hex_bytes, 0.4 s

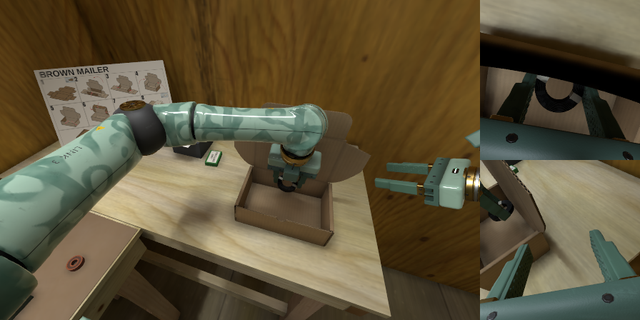R 347 330 309, -59 50 64, 74 0 68, 66. L 131 394 348, 8 97 23, 95 0 -30, 53. Base. Head 16 42. Camera 480, 0 68 74, 100 0 0

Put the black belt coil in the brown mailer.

800800800800800800677760803A7F7F27FC7FF8A6800800800800800
